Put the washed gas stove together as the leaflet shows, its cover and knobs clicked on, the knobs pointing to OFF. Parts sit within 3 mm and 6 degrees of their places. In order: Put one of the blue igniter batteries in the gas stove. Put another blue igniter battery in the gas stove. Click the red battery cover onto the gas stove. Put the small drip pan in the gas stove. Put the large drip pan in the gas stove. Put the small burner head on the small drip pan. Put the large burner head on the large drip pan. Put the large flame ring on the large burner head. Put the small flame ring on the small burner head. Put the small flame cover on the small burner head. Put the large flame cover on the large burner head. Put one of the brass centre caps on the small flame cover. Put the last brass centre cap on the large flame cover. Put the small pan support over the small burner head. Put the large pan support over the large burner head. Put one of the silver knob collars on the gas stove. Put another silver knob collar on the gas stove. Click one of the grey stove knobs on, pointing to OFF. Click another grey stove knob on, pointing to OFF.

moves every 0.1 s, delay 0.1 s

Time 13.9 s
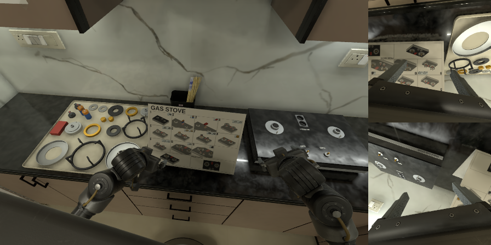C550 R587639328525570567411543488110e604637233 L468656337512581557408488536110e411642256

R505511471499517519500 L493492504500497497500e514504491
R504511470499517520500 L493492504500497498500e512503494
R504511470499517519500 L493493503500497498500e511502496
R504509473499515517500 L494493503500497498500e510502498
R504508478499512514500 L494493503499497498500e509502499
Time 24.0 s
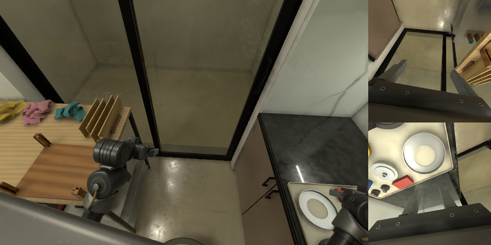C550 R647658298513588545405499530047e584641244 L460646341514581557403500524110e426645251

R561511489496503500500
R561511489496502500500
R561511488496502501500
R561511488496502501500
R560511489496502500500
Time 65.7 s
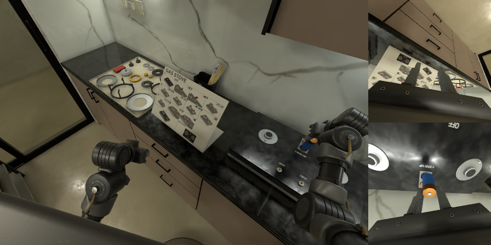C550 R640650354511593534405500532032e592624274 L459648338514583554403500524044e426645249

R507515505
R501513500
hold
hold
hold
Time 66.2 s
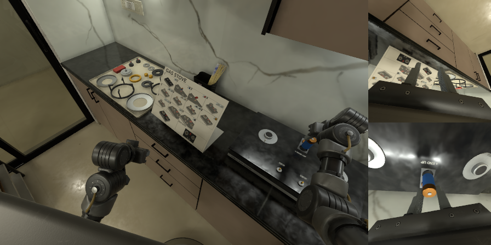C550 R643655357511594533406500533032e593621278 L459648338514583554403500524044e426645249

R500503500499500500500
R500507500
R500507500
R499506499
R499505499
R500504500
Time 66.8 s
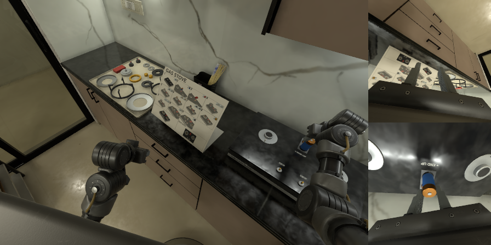C550 R643658357511594532406500533032e593621278 L459648338514583554403500524044e426645249

R500503500
R500503500
R500504500
R500503500
hold
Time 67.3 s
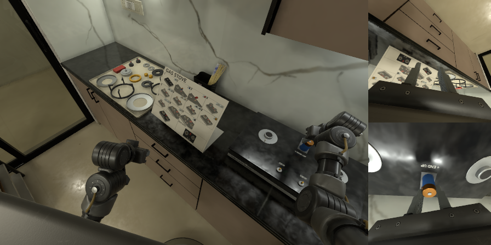C550 R643660357511594532406500533032e593621278 L459648338514583554403500524044e426645249

hold
R499500500
hold
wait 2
R500504499
R500510499
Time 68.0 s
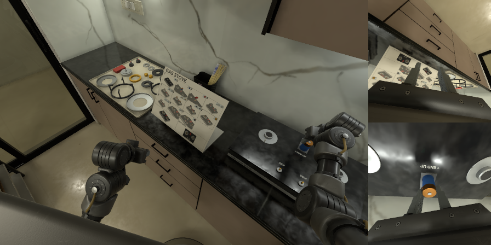C550 R643661357511594532406500533032e592622277 L459648338514583554403500524044e426645249

R500514500
R500515500
R500513500
R500511500
R500506500
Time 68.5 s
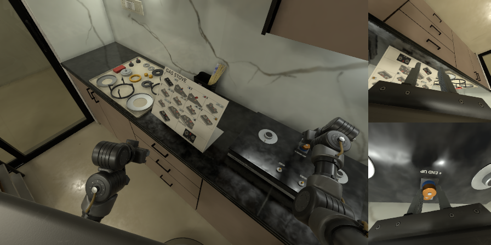C550 R643668357511594532406500533032e591622277 L459648338514583554403500524044e426645249

R500503500500499500512
hold
R500501500500500500500
hold
R500499500
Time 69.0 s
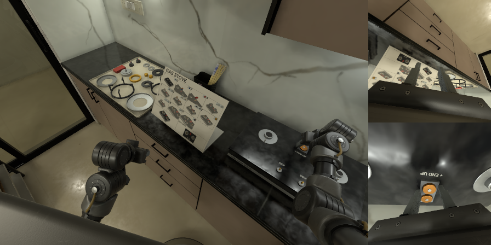C550 R643670357511594532405500532044e591622278 L459648338514583554403500524044e426645249

R500489500
R498479497
R487475487502499499500
R474477475504498499500
R464483464505498499500
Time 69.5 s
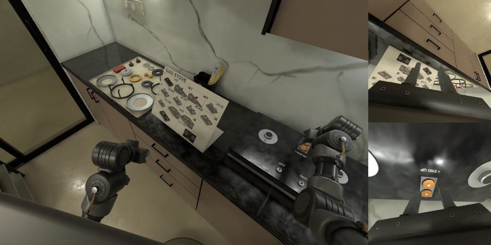C550 R639662354511593534405500532044e588627272 L459648338514583554403500524044e426645249

R458486458506498498500
R455490456505498498500
R455490456505498499500
R456490457506498499500
R455490457507498498500
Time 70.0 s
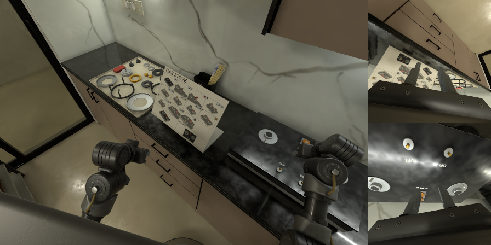C550 R618654333513589543404500529044e576642247 L459648338514583554403500524044e426645249

R455490456506498498500e488514442
R458490458505497499500e495509445
R463491463504497500500e499505451
R468493468503498500500e500501457
R474495475502499500500e501500465
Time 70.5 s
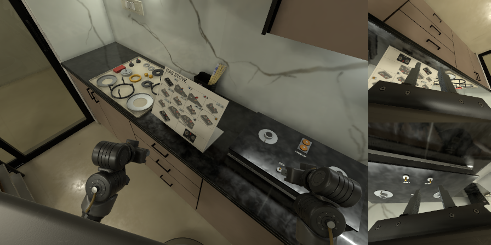C550 R597649312513584553403500525044e574646220 L459648338514583554403500524044e426645249

R479496481502499499500e501499473
R488497489e500499485
Re499499495
R499500500
hold
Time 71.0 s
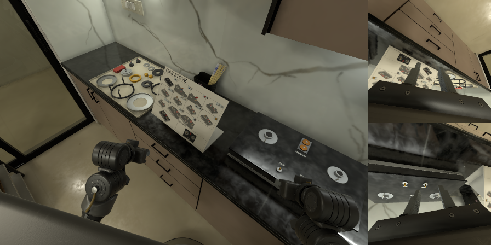C550 R590648305514583554403501524044e575646212 L459648338514583554403500524044e426645249

hold
R500500500 B500500501
B500500505
B500500514
B500500525
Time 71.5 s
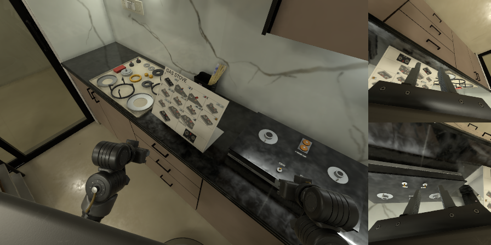C550 R590648305514583554403500524044e574646212 L459648338514583554403500524044e426645249

R499500501 L499500500 B500500535
B500500545
B500500553
L499500499 B500500561
B500500568
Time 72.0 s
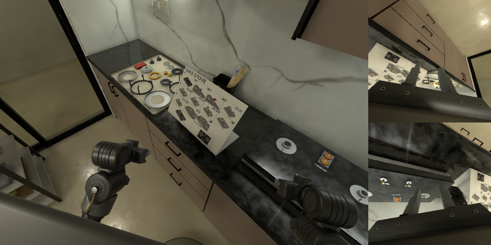C550 R590648306514583554403500524044e574646212 L459648338514583554403500524044e426645249

B500500573
R499500501 B500500578
L499500500 B500500580
B500500583
B500500584
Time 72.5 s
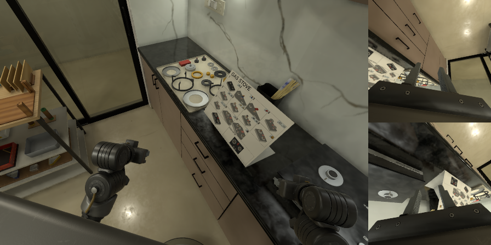C550 R590648306514583554403501524044e575646214 L458648338514583554403500524044e425645246

B500500584
B500500582
B500500577
B500500574
B500500568
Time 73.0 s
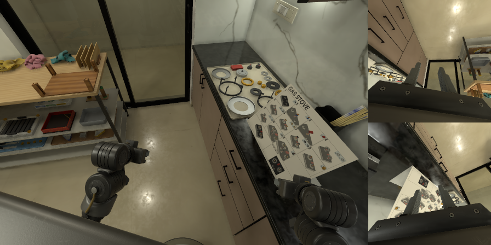C550 R590648306514583554403501524044e575646212 L458648338514583554403500524044e426645248

B500500561
R500499499 B500500553
L501500500 B500500545
R501500499 B500500535
B500500526
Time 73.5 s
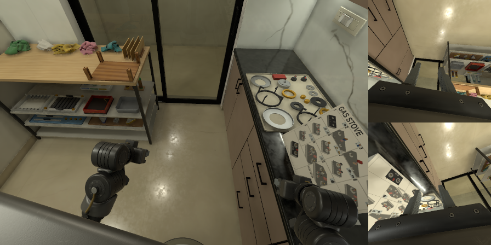C550 R590648306514583554403501524044e575646212 L459648338514583554403500524044e426645249

B500500515
R501500499 L501500501
B504500500
L501499500 B510500499
B516500500
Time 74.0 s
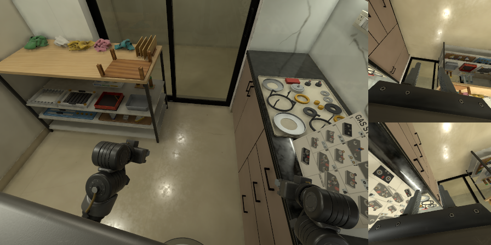C550 R590648305514583554403500524044e575646212 L459648338514583554403500524044e426645249

B522500500
B528500500
B534500500
B539500500
B544500500
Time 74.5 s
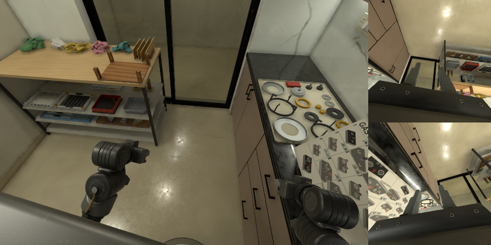C550 R590648305514583555403500524044e575646214 L459648338514583554403500524044e426645251

B549500500
B553500500
B559500500
B562500500
B566500500
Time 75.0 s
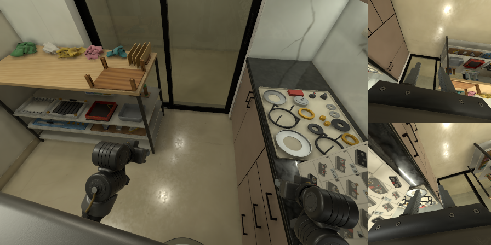C550 R590648305514583555403500524044e575646212 L459648338514583554403500524044e426645249

B568500499
B572500499
B573500500
B575500500
B576500500
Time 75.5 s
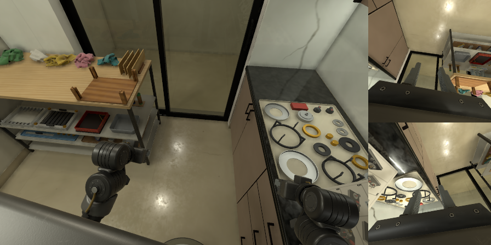C550 R590648305514583554403500524044e575646216 L459648338514583554403500524044e427645253

B577500500
B578500500
B577500500
B575500500
L500500499 B575500500
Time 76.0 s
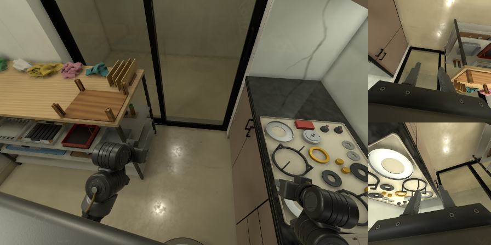C550 R590648305514583554403500524044e574646211 L459648338514583554403500524044e426645249

B572500500
B571500500
B567500500
B564500500
B560500500
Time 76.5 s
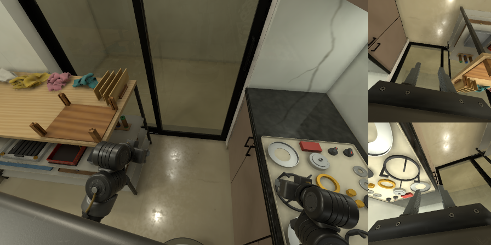C550 R590648305514583554403500524044e575646214 L459648338514583554403500524044e426645251

B557500500
B552500500
B547500500
B542500500
B537500500
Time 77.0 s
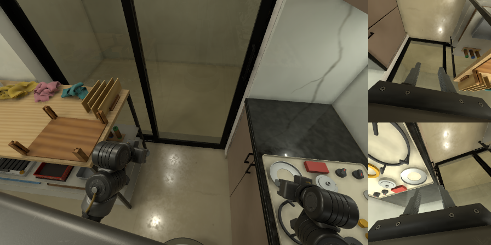C550 R590648305514583554403500524044e574646211 L459648338514583554403500524044e426645248

B531500500
B525500500
B519500500
B513500500
B507500500
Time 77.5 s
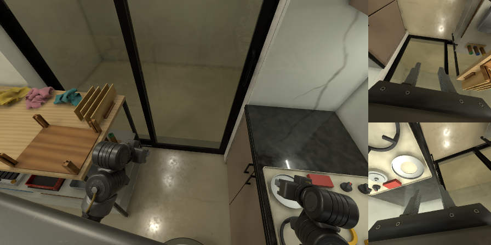C550 R590648305514583554403500524044e574646212 L459648338514583554403500524044e426645249

hold
hold
hold
hold
hold
